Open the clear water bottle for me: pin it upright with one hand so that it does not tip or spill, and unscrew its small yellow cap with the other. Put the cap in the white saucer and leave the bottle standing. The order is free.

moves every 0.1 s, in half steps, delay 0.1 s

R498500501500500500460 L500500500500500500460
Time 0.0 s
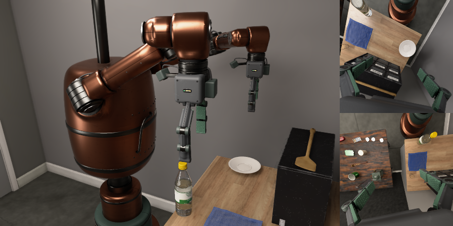C521 R516585408500600500533500594138e507534496 L584605527500600500533500594138e556557610

R482496505501500506460 L500500500500514500460
R459492512503500514460 L498500501500538500460
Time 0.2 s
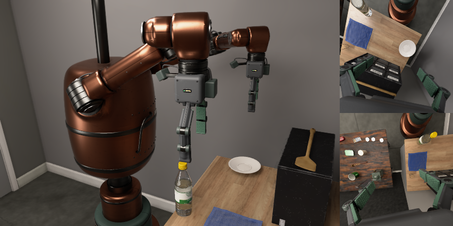C521 R515585408499600500533500594130e507534496 L584605527500600500534500594130e556557610

R425482522506498527462 L498500501500568500460
R397476528509498536500e497494506 L498498501500594500460
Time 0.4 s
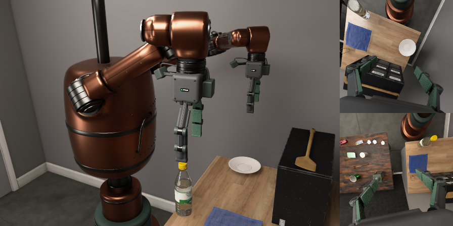C521 R510584409493600501532501595113e507534496 L584605527500600500550500587113e556558610

R380466536512498541500e497492506 L500498500500610500460
R375460539514498545500e497492506 L500498500500618500460e496492500
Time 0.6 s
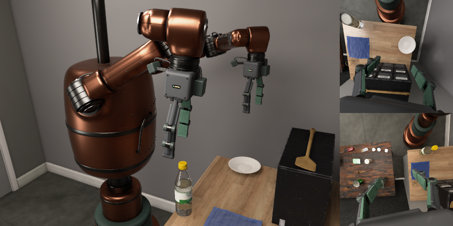C521 R500582412482598504532502595095e506534497 L584605527500600500574500567095e557559610

R376454540515500547500e498496504 L500500500500620500465
R380450540516500548500e499498503 L498500501500620500500e498492501
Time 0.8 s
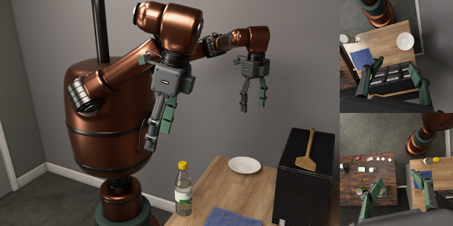C521 R490578415469595508531502595092e506533498 L584605527500600500593500537077e556558610

R383444541518502547500e498498501 L499498503500620500500
R390438541518504547500 L500498500500620500500
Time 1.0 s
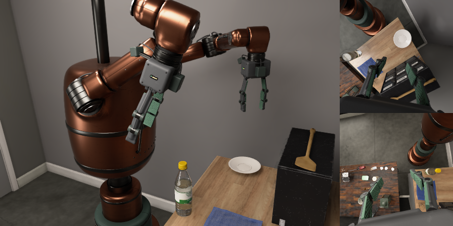C521 R480574419457589512531502595092e506533498 L584605527500600500600500502060e556558610

R396436543519506546500 L494502497500606500500
R401432544519506546500e502502496 L485502490500584500500e495492496
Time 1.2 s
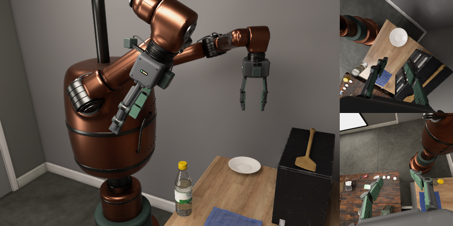C521 R470568422446582517532502595092e506533498 L584605527500600500595500469060e557560609

R410430544520508544500e500502496 L471506482500562500500e495480496
R415428545522510543500e501502493 L459506473500552500500e494482490
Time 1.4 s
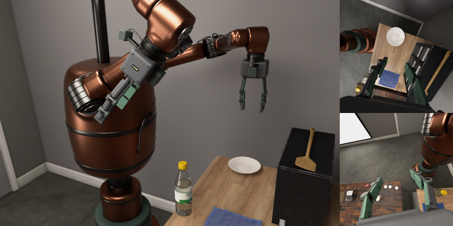C521 R463563426436573523534500594092e506533498 L582606525500600500586500450060e556558609

R425428547524512542500e503508489 L450510468500548500500e497496483
R437430547524514542500e506512485 L445512464500550500500
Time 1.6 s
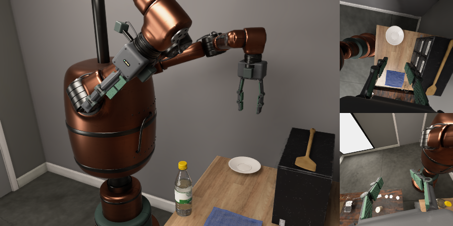C521 R456556430429564529537498593092e506533497 L578606523500600500578500438060e556557608

R448432546524516542500e507514484 L447512463500548500500
R458434547524520539500e508516482 L446510466500550500500
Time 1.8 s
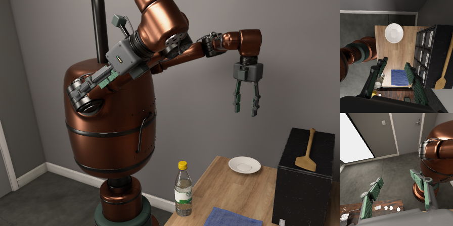C521 R451551434423553537541497591092e507534496 L573608519500600500568500427060e556558606

R468438548525522536500e509520479 L446510466500548500500
R479446549524526535500e515534473 L444512465500550500500
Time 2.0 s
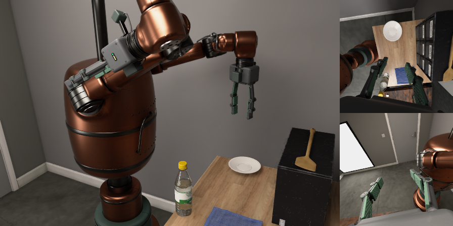C521 R448545438421541545547495588092e507535494 L569608517500600500557500418060e556558604

R490454547525528532500e536590459 L447512463498548501500
R503462546524530530500e551646437 L447510463498548501500
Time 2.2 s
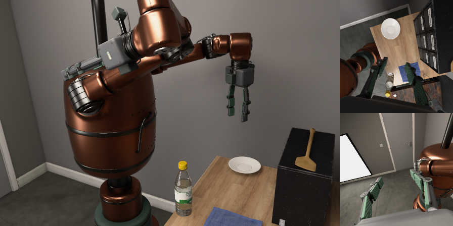C521 R446541442421531554555494584092e509540492 L564609513500600500544500410060e556559601

R515472547523532528500e551692416 L448510465498548501500
R528482546520536528500e534708405 L448510465500548500500
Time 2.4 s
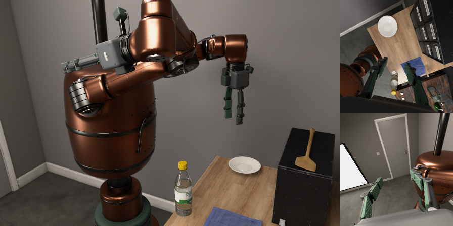C521 R447538446425520562563494578092e514555485 L560610510500600500531500405060e555560599

R536496544518538524500e506714393 L446512466500550500500
R544508542516540521500e478714384 L445512464500548500500
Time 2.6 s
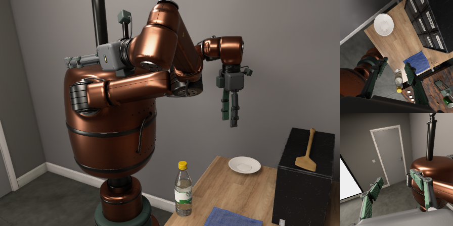C521 R450537450431512571571495570092e516572477 L555611507500600500516500401060e555561596

R552524539515542519500e448716380 L445510464500550500500
R560536537514544517500e420710380 L445510464500548500500
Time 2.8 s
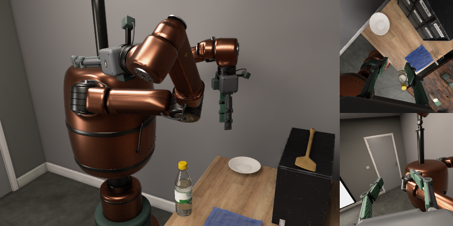C521 R455539454442503581581496558092e513590467 L549613503500600500498500400060e554562593

R565550534511546515500e392698382 L445510464500548500500
R569562532507546512500e371680389 L445512464501548502500
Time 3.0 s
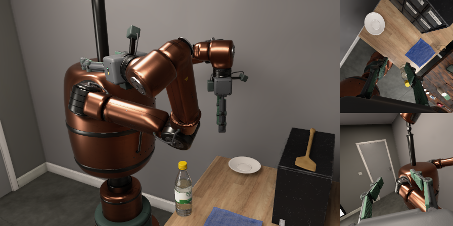C521 R460542456450499587587498550092e505608457 L546613501500600500487500401060e553562589

R571576529501548511500e354662401 L446512466501550502500
R574588525499548510500e347640416 L446512466500550500500
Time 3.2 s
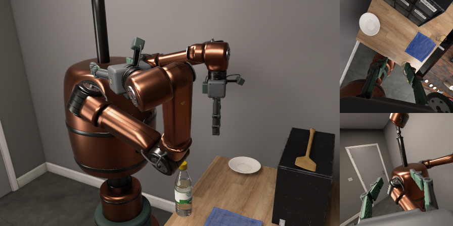C521 R467550460465497594594501535092e493622448 L540615497500600501469501405060e552563585

R575600522495548507500e344622432 L446512466498548501500
R571608520492548507500e349604452 L446512466498548501500
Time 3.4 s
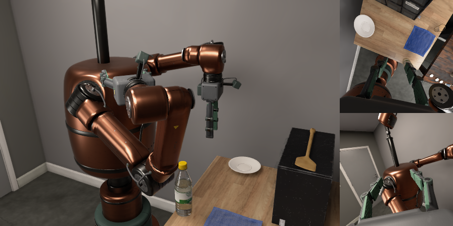C521 R474559461478497598598503522092e480633442 L536616494500600500456500410060e551564582

R567614517490546506500e358590468 L446514466500548500500
R562618513489546504500e365578480 L449514467500550500500
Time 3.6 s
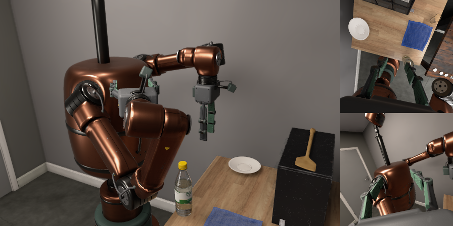C521 R478566463488499599599505512092e468641439 L532617492500600500446500416060e550565579

R559622508486544503500e358568481 L449516467500548500500
R553624504483542503500e345556482 L449516467498548501500
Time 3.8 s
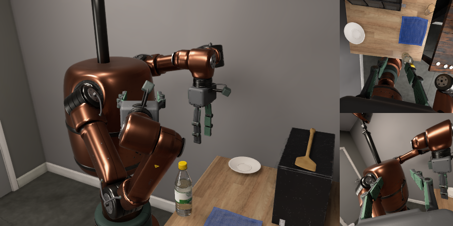C521 R484576464501502600600507499092e457648438 L528618489500600501434500425060e548566575

R548626503481540504500e332540480 L446518466498548501500
R541626500481538504500e327526483 L447518468500550500500
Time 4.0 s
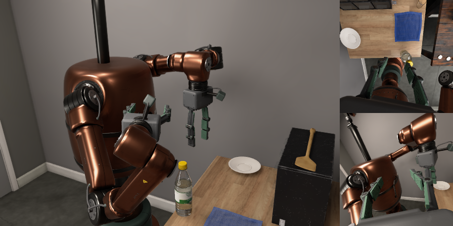C521 R488587464512508599599507487092e443652436 L524620486500600500424500435060e547567571

R537628497480538505500e326512485 L447522468500550500500
R534630495478538506500e328496489 L450524468500548500500
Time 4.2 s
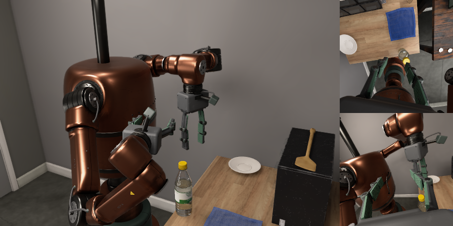C521 R491598464523513597597508476092e428654435 L519621483500600501415500447060e545568568

R528632493477536504500e337488496 L456524472500548500500
R523632492475534505500e365496514 L464524477500548500500
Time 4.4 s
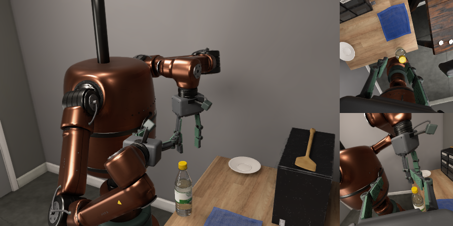C521 R494610463532520593594507466092e414653434 L515624480500600501409500460060e543570564

R516632488475534505500 L472520483498544501500
R513632486473534506500 L482516489498538501500
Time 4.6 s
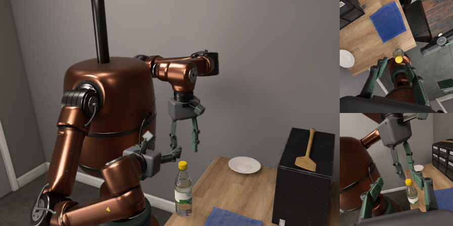C521 R496624462543528586589505454092e405653436 L512626478500600501403500476060e541571562

R508628486474532508500 L491512496498526501500
R502618487476530507500
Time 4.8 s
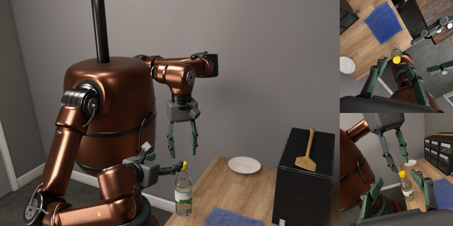C521 R497633461548534581585504448092e398656441 L511627478500600500402500482060e541572561

R498598488481524506500 L497502499500506500500
R497574490484518504500
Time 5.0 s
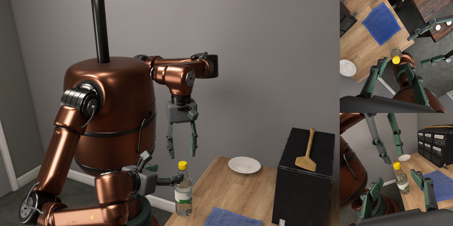C521 R496642460554539574581502441092e392657445 L511627478500600500401500484060e541572561

R496546493489512504500 L500498500
R498522497
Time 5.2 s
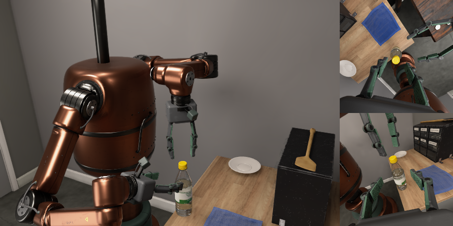C521 R496647459557543571578500437092e389658447 L511627477500600501401500485060e541572561

hold
hold
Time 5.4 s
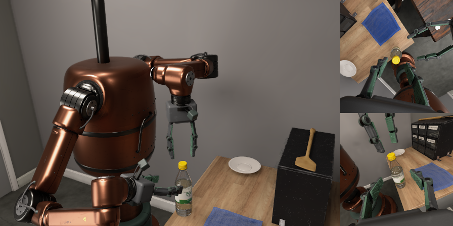C521 R496648459557544569577500436092e388658448 L511627477500600501401500485060e541572561

R502502503 L501502502
R511516515503500498500 L501508502
R521532529506500494500 L499516503
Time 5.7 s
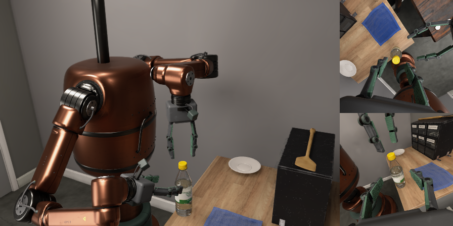C521 R496649460557544570577500437092e389658448 L511627477500600501401500485060e541572561

R534554545509500492500 L500524504
R544568558513500490500 L500532504
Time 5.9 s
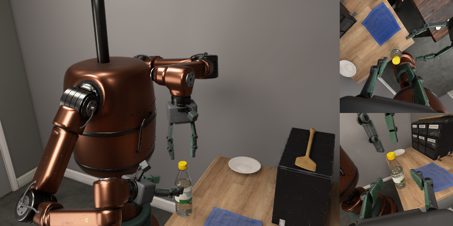C521 R498651462558541570577500437092e390661452 L511629478500600501401500485060e541574561

R550576564514500488500 L501536506
R551576566514500488500e527554577 L499538507
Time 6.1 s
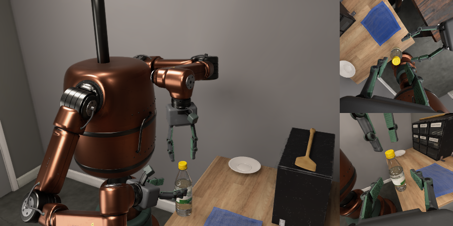C521 R503659468559535573577500437092e391666457 L511632478500600501401500485060e542575562

R544568558510500490500e525546569 L498532505
R535556549509500492500 L500526504
